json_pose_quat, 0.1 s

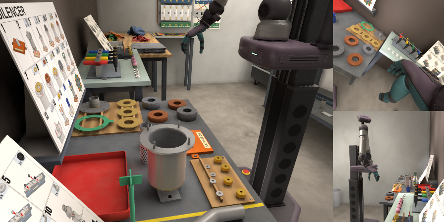R 281 -321 235, -3 0 -100, 100 0 -3, 67, tips 15 6 125, 21 88 125, 4 88 125, -12 89 122, -28 93 108. Base. Camera 601 894 469, -14 -90 -42, -99 14 2
{"arm": {"position": [0.281, -0.321, 0.235], "rotation": [0.009, -0.707, -0.707, 0.009], "gripper": 0.067, "thumb": [0.015, 0.006, 0.125], "index": [0.021, 0.088, 0.125], "middle": [0.004, 0.088, 0.125], "ring": [-0.012, 0.089, 0.122], "little": [-0.028, 0.093, 0.108]}, "base": [0.000, 0.000, 0.000]}

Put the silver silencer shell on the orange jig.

{"arm": {"position": [0.309, -0.256, 0.232], "rotation": [0.022, -0.704, -0.710, 0.023], "gripper": 0.050, "thumb": [0.015, 0.014, 0.124], "index": [0.021, 0.081, 0.125], "middle": [0.004, 0.082, 0.125], "ring": [-0.012, 0.081, 0.122], "little": [-0.028, 0.082, 0.109]}}
